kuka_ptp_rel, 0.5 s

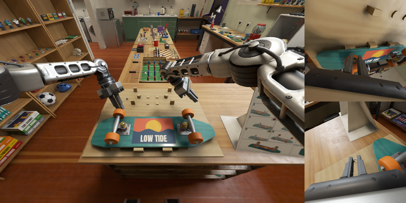R joints 96 6 -128 57 -86 108 153, 502 -223 113, -23 -73 -64, -95 31 0, 12. L joints 88 34 -106 68 -52 86 22, 460 161 88, -43 -37 -82, 1 -91 41, 14. Torso joints 457. Base. Head 0 45. Camera 121 0 473, 71 0 -71, 0 -100 0

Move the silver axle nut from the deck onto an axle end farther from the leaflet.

R: PTP_REL {A1 0.03, A2 0.01, A3 0.01, A4 0.06, A5 0.01, A6 0.01, A7 0.04}
R: GRIP(0.1)
L: PTP_REL {A1 -0.07, A2 -0.04, A3 0.08, A4 -0.44, A5 0.13, A6 0.21, A7 -0.29}
L: GRIP(28.7)
